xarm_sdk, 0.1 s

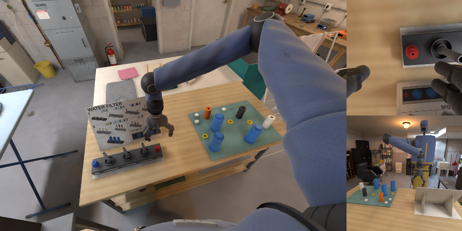R 621 -10 173, 1 0 -100, 2 100 0, 100, tips 0 -66 177, 15 57 178, -15 56 178. Head -9 48. Camera 136 -17 879, 66 -11 -74, -16 -99 0
arm.set_servo_cartesian([621.4, -10.2, 172.9, 179.9, 0.4, 178.8])
arm.set_gripper_position(559)
arm.move_thumb(0.0, -66.1, 176.8)
arm.move_index(15.2, 57.1, 178.2)
arm.move_middle(-15.2, 55.8, 178.0)
head.move(-9.2, 47.8)

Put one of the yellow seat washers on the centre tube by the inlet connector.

arm.set_servo_cartesian([627.7, -47.6, 171.7, 179.8, 0.4, 176.8])
arm.set_gripper_position(455)
arm.move_thumb(0.0, -57.1, 176.8)
arm.move_index(15.2, 45.1, 176.2)
arm.move_middle(-15.2, 43.8, 174.0)
head.move(-9.1, 47.8)
